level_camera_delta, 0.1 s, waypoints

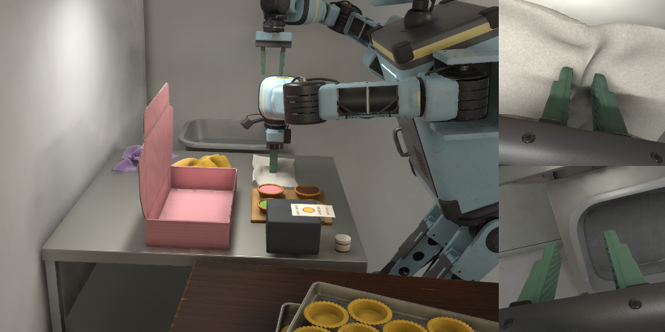R 82 336 1773, -1 99 -13, -100 0 3, 44. L 86 567 1524, -1 100 0, 3 0 100, 20. Base. Camera 580, 1 35 94, 100 -3 0

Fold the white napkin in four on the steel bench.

R499501499500500499500 L500502499500501499494 B500500500
